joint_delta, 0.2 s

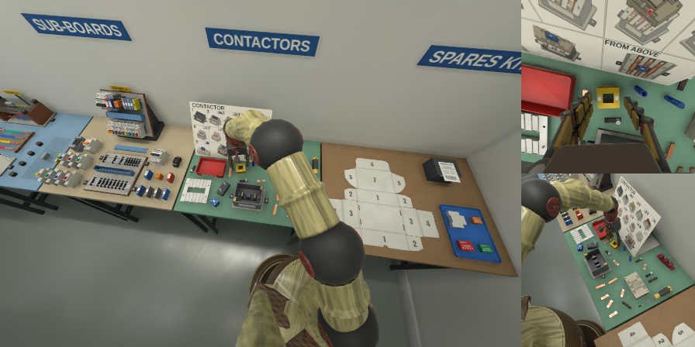R joints -52 43 22 71 0 44 19, 458 550 63, 0 0 -100, 54 -84 0, 65. Torso joints 257. Camera 36 228 929, 43 20 -88, 43 -90 0

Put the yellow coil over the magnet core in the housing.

R500503501498500498499500
